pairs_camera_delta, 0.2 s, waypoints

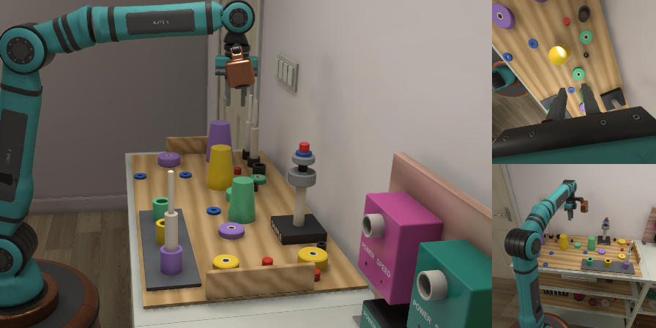R -28 -169 1496, -3 94 33, 100 3 0, 28. Base. Camera 1436, 4 -94 -33

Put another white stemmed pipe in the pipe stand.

position x=+20 y=-23 z=+68 rotation rx=+0.5 ry=+0.0 rz=-0.1 | base forward=+0 left=+0 turn_left=+0.0
